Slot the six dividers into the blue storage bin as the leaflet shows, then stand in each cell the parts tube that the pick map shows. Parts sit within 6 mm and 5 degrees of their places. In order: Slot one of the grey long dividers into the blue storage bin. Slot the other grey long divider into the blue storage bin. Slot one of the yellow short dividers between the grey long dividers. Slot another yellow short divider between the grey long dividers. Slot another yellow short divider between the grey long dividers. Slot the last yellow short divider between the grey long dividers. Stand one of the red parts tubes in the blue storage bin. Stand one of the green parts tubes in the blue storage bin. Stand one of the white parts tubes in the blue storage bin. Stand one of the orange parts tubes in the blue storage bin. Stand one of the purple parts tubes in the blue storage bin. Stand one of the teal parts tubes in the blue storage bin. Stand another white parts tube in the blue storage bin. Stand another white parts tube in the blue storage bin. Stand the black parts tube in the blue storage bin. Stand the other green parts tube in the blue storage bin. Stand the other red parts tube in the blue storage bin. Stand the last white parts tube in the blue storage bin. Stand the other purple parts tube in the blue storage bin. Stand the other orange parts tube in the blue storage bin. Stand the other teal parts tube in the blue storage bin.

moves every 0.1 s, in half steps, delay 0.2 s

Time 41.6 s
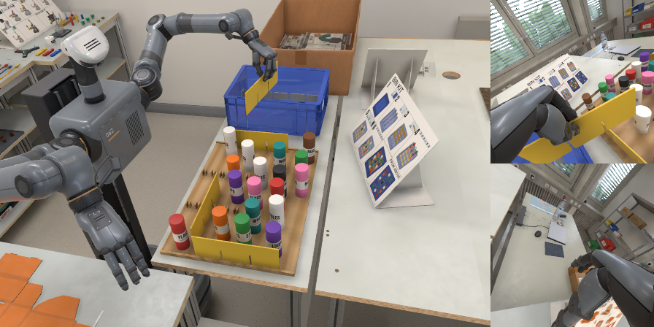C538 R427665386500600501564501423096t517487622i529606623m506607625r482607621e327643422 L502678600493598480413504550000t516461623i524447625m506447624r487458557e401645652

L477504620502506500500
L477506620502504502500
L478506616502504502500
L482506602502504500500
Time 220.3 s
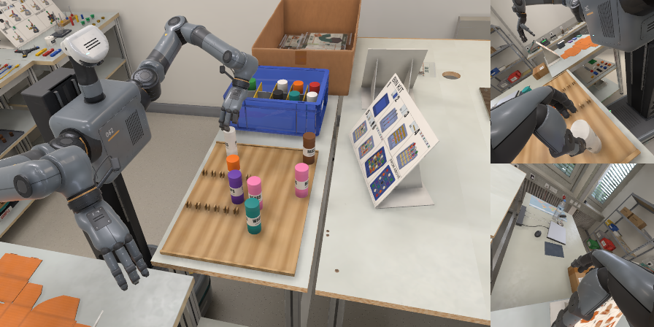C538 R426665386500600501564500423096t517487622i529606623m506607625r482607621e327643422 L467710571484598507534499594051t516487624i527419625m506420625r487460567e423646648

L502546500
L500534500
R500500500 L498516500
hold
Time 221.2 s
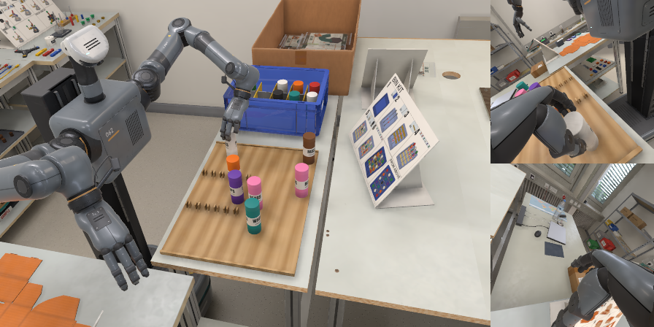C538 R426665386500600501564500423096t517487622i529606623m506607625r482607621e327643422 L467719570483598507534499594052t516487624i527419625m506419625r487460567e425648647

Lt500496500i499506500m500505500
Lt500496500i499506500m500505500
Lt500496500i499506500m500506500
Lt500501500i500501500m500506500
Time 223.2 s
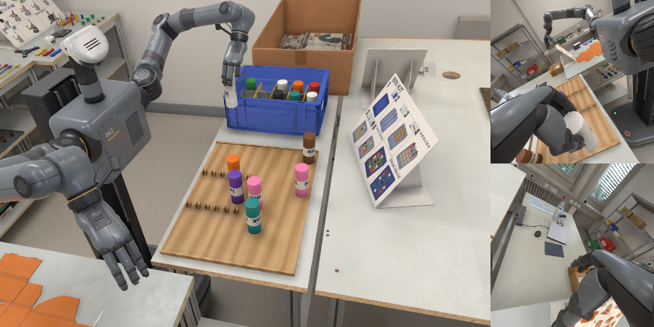C538 R426665386500600501564500423096t517487622i529606623m506607625r482607621e327643422 L472673597482598503511499599036t516481624i526428625m506429624r487458557e407644651

L524486622502474502500
L525494624502474502500
L526508622502474500500
L523532614502474500500
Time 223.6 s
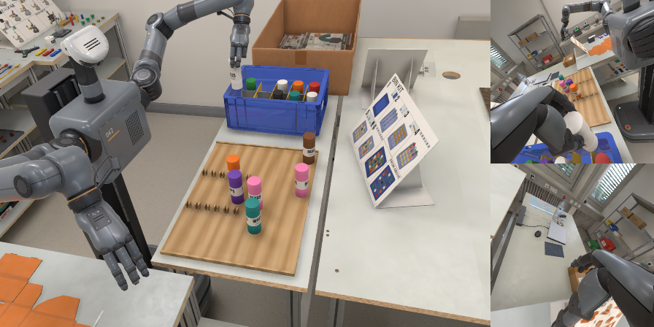C538 R426665386500600501564500423096t517487622i529606623m506607625r482607621e327643422 L478670623481598499491499600036t516481624i526428625m506429624r487458557e403643651

L520562599502478500500
L516580574502484498500
L511584542504490499500
L505568517
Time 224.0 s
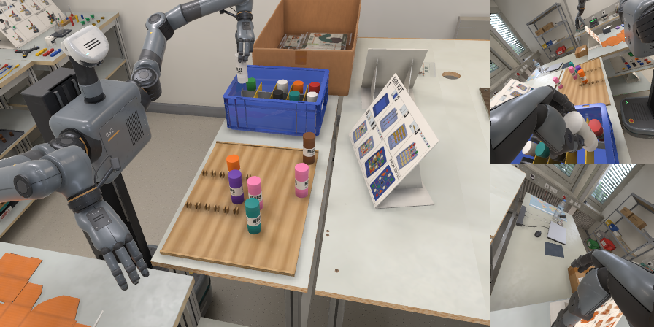C538 R426665386500600501564500423096t517487622i529606623m506607625r482607621e327643422 L482679642481598497477499597036t516481624i526428625m506429624r487458557e404643651

L501544504
L500524500
L498512498500500500500
hold
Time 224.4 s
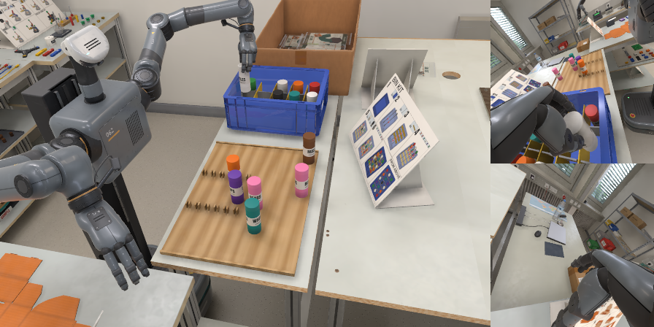C538 R426665386500600501564500423096t517487622i529606623m506607625r482607621e327643422 L482691646482598497474498597036t516481624i526428625m506429624r487458557e404643651

L500500500
hold
hold
L500520500
L500546502500500502500
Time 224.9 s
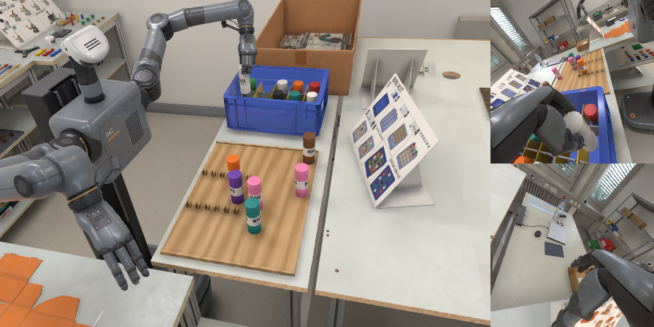C538 R426665386500600501564500423096t517487622i529606623m506607625r482607621e327643422 L482692646482598497474498597036t516481624i526428625m506429624r487458557e404643651

L502564502498500502500
L502574502
L500578502
L498574500
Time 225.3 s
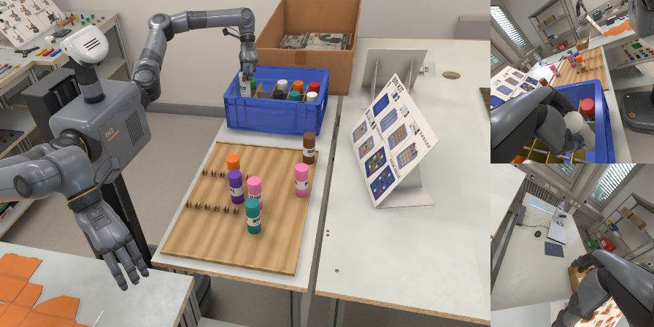C538 R426665386500600501564500423096t517487622i529606623m506607625r482607621e327643422 L482703646481598496474499597036t516481624i526428625m506429624r487458557e405644651

L498562500
L500546500
L500524500
hold
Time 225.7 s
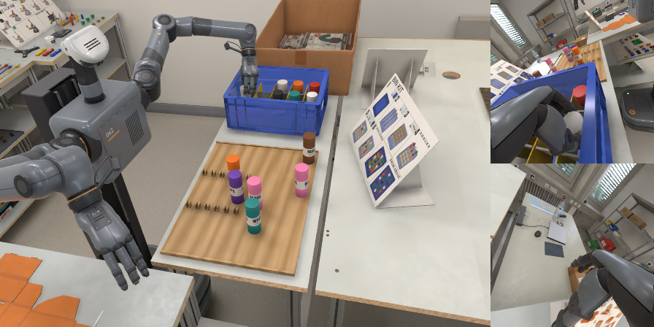C538 R426665386500600501564500423096t517487622i529606623m506607625r482607621e327643422 L482718646481598496474499597036t516481624i526428625m506429624r487458557e408645651

hold
Lt502484497i499509498m500507498
L500500500t501495499i500503499m500502499
Lt500501500i500499500m500499500
Lt500501500i500499500m500499500
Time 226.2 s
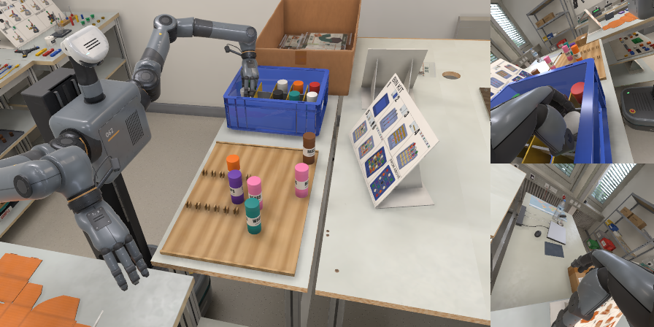C538 R426665386500600501564500423096t517487622i529606623m506607625r482607621e327643422 L482720646481598496474499597039t516482623i526427625m506428624r487458557e409645651

Lt500501500i500498500m500498500
Lt500502500i500498500m500498500
Lt500505500i501493500m500494500r500501502
Lt501507500i501492500m500491500r500501505
Lt501504500m500493500r500502506
Li500498500r500501506
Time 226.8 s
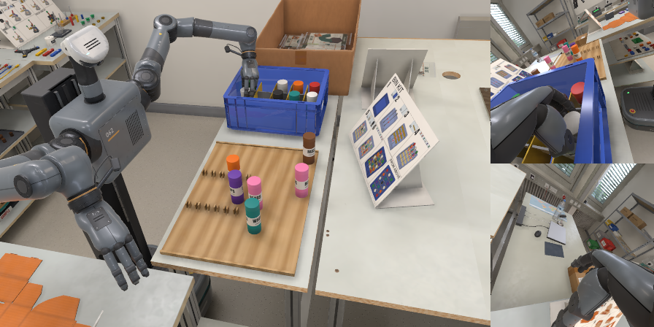C538 R426665386500600501564500423096t517487622i529606623m506607625r482607621e327643422 L482720646481598496474499597048t516486624i526422625m506423625r487458558e409645651

L500496500r500501505
L500476500t500499500r500500503
L498450498r500500502
L500420490
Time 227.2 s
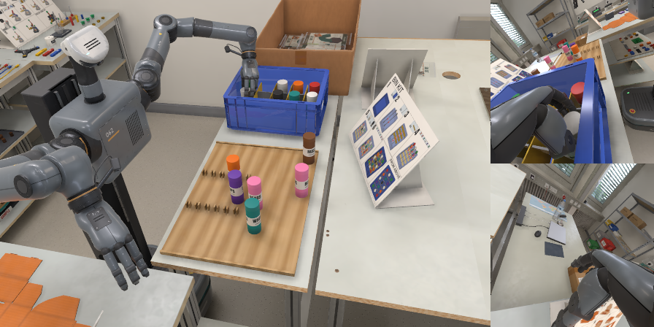C538 R426665386500600501564500423096t517487622i529606623m506607625r482607621e327643422 L482720646481598496475499597055t517489624i527418625m506418625r487460565e409645651

L500400476500502500500
L504408440501508496500
L511428402501510494500
L514452381501514494500e500506502
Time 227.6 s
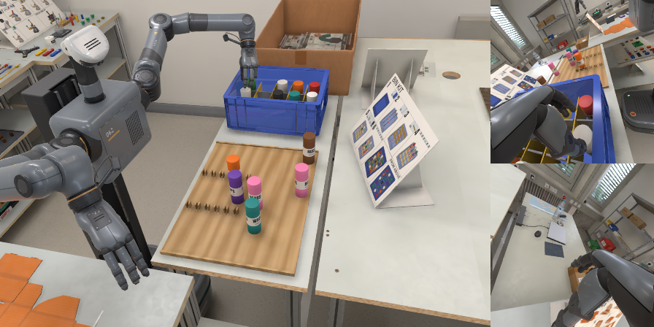C538 R426665386500600501564500423096t517487622i529606623m506607625r482607621e327643422 L482704644481598496475499597054t517488624i527418625m506418625r487460567e405643651

L516472373499516492500
L514488369500516490500
L511498368500516490500
L507506367500516490500
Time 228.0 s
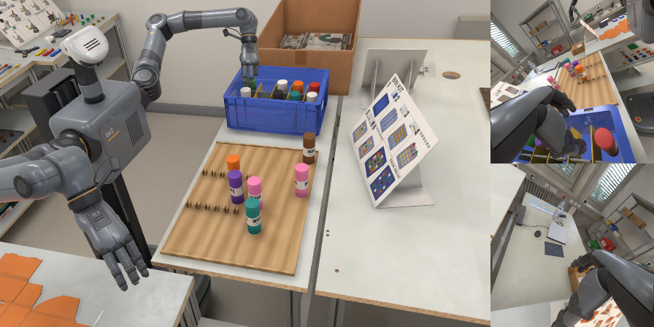C538 R426665386500600501564500423096t517487622i529606623m506607625r482607621e327643422 L485692616488599499486499599054t517488624i527418625m506418625r487460567e405644651

L505512367500516490500
L503516367498518489500
L498520368498518489500
L494522369498516489500
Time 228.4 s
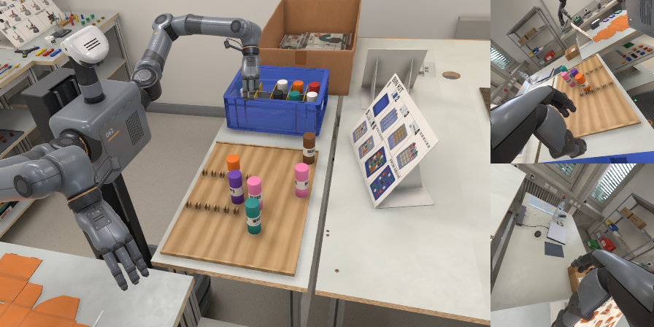C538 R426665386500600501564500423096t517487622i529606623m506607625r482607621e327643422 L487693591494600501497498600054t517488624i527418625m506418625r487460567e412644650

L490524370498516487500
L484526369498518487500
L480528369498518489500
L478528370496518489500e577512456
